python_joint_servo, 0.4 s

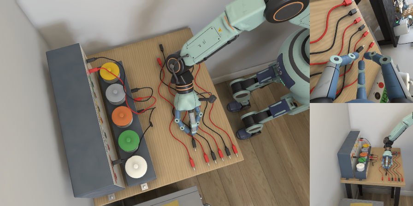R joints 2 39 95 -118 -60 102, 504 174 51, -1 77 -64, 86 34 39, 15, tips 0 -16 147, 13 8 147, -13 8 147. Torso joints 229. Camera 668 385 1026, -6 -33 -94, -97 22 -2
arm.servo_j([0.033, 0.686, 1.654, -2.058, -1.056, 1.788])
arm.gripper.move(0.015)
arm.move_thumb(0.000, -0.016, 0.147)
arm.move_index(0.013, 0.008, 0.147)
arm.move_middle(-0.013, 0.008, 0.147)
torso.move(0.229)

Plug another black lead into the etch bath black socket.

arm.servo_j([-0.007, 0.682, 1.698, -1.982, -0.983, 1.779])
arm.move_index(0.014, 0.008, 0.147)
arm.move_middle(-0.014, 0.008, 0.147)
